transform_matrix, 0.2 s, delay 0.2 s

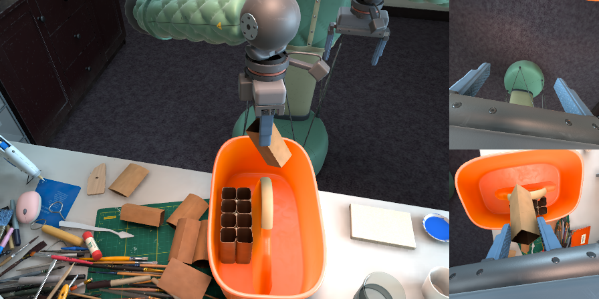R 947 -50 337, 10 4 -99, 96 25 10, 44. L 579 134 286, 0 0 -100, 0 -100 0, 110. Camera 1423 -27 797, -66 -13 -74, -20 98 0
right matrix: -0.250 0.963 0.095 0.947 0.968 0.247 0.043 -0.050 0.018 0.103 -0.994 0.337; gripper: 0.044
left matrix: 1.000 0.001 -0.002 0.579 0.001 -1.000 0.001 0.134 -0.002 -0.001 -1.000 0.286; gripper: 0.110

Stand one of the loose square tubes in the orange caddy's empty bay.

right matrix: -0.334 0.932 0.143 0.974 0.902 0.360 -0.239 0.025 -0.275 0.049 -0.960 0.295; gripper: 0.042
left matrix: 1.000 0.001 -0.002 0.580 0.001 -1.000 0.001 0.135 -0.002 -0.001 -1.000 0.286
